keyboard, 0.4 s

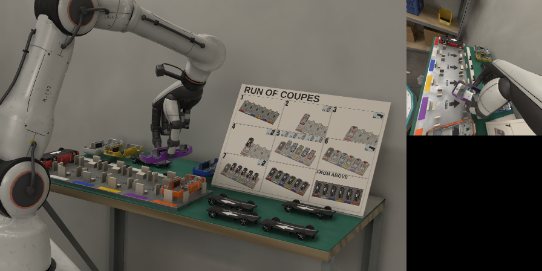R -82 400 1669, -5 99 -11, -48 7 87, 31, tips 21 31 176, 21 103 178, 9 64 89, -15 61 80, -31 59 72. Base. Camera 497, 1 21 98, 100 -5 0

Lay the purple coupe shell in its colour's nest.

> a14 f15 s46 k1 q26 j6 x15
